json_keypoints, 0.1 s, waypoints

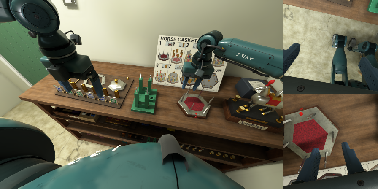R 518 -125 135, 0 0 -100, -3 100 0, 40. L 304 263 233, 1 0 -100, 0 -100 0, 110. Base. Head 13 47. Camera 107 18 478, 66 15 -73, 22 -98 0
{"right": {"points": [518.2, -125.0, 254.9, 518.8, -155.4, 134.9, 517.1, -95.0, 134.8]}, "left": {"points": [303.0, 262.0, 353.0, 303.9, 197.6, 232.7, 303.8, 327.6, 233.3]}, "base": [0.0, 0.0, 0.000], "head": [0.224, 0.820]}

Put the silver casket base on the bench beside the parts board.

{"right": {"points": [518.3, -123.7, 252.1, 519.1, -154.1, 132.2, 517.4, -93.8, 132.0]}, "left": {"points": [303.0, 263.2, 353.0, 303.0, 198.2, 233.0, 303.0, 328.2, 233.0]}}
